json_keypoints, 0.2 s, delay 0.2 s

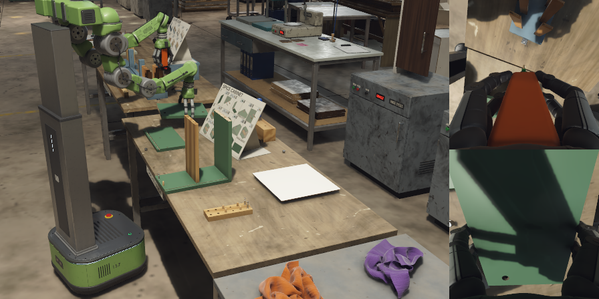R 563 -106 86, -2 18 -98, 38 91 16, 126, tips 19 -86 138, 18 85 139, -18 85 139, -18 -86 138. L 622 199 294, 0 0 -100, 100 3 0, 35, tips 20 24 145, 18 -26 146, -18 -25 146, -18 26 146. Base. Camera -985 -2357 988, 58 72 -39, 78 -63 0
{"right": {"points": [565.8, -127.7, 203.8, 535.4, -172.5, 74.2, 590.9, -39.3, 97.5], "thumb": [18.9, -86.0, 138.5], "index": [18.4, 85.3, 138.9], "middle": [-18.4, 85.5, 138.9], "ring": [-18.4, -86.4, 138.1]}, "left": {"points": [621.6, 198.7, 414.3, 649.1, 199.7, 294.3, 594.2, 198.1, 294.3], "thumb": [19.9, 24.4, 145.4], "index": [18.4, -26.5, 145.8], "middle": [-18.4, -24.8, 145.6], "ring": [-18.4, 25.5, 145.9]}, "base": [0.0, 0.0, 0.000]}

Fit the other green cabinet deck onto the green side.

{"right": {"points": [496.9, -110.3, 249.2, 456.0, -132.0, 116.6, 521.4, -7.6, 156.5], "thumb": [18.9, -53.0, 148.5], "index": [18.4, 36.3, 148.9], "middle": [-18.4, 34.3, 149.1], "ring": [-18.4, -34.3, 148.9]}, "left": {"points": [621.2, 198.5, 415.4, 641.5, 199.4, 295.4, 601.4, 198.2, 295.4], "thumb": [18.5, -6.1, 131.3], "index": [17.4, 17.5, 122.8], "middle": [-19.4, 18.2, 122.6], "ring": [-19.4, -17.5, 123.9]}}
